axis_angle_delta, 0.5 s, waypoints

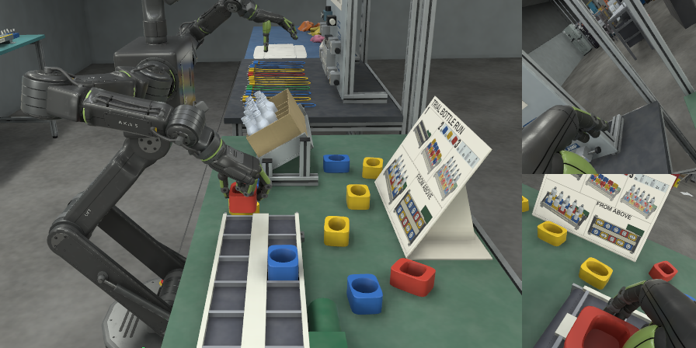R 286 -471 157, -1 32 -95, 100 3 -1, 53, tips 16 12 125, 23 81 126, 6 80 125, -10 43 56, -22 42 51. L 373 413 337, 30 10 -95, -89 -32 -31, 96, tips 15 12 123, 21 -106 124, 4 -106 125, -13 -107 122, -28 -104 102. Base. Camera 365 -1531 654, -3 92 -39, 100 3 -2

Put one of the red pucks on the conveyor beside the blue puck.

right position: -4.3 -10.3 -1.6; rotation: 0.10 0.47 -0.88 1.1; gripper: 3.9; thumb: 0.2 2.4 -0.4; index: -0.1 -1.2 -0.1; middle: 0.0 -1.3 -0.3; ring: 0.0 0.0 0.0; little: 0.0 0.0 0.0
left position: -0.1 0.0 0.0; rotation: 0.97 -0.24 -0.10 0.1
base: 0.0 0.0 0.0
